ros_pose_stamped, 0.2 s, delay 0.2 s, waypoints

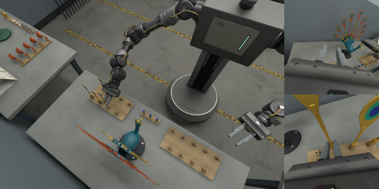R 661 -493 83, 80 -6 -59, -7 -100 0, 13. L 596 192 346, 86 -46 -20, -47 -88 0, 30. Base. Camera 877 -59 1031, -36 -24 -90, -49 87 -4
right_pose: {position: {x: 0.6605, y: -0.4934, z: 0.0825}, orientation: {x: 0.892, y: -0.030, z: 0.451, w: 0.018}}
right_gripper: {position: 0.0133}
left_pose: {position: {x: 0.5960, y: 0.1919, z: 0.3464}, orientation: {x: 0.753, y: -0.187, z: 0.612, w: 0.152}}
left_gripper: {position: 0.0305}
base: {forward: 0.0000, left: 0.0000, turn_left: 0.000}

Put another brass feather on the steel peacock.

right_pose: {position: {x: 0.6725, y: -0.4752, z: 0.1001}, orientation: {x: 0.891, y: -0.030, z: 0.452, w: 0.018}}
right_gripper: {position: 0.0083}
left_pose: {position: {x: 0.5959, y: 0.1920, z: 0.3463}, orientation: {x: 0.754, y: -0.186, z: 0.611, w: 0.152}}
base: {forward: 0.0000, left: 0.0000, turn_left: -0.001}
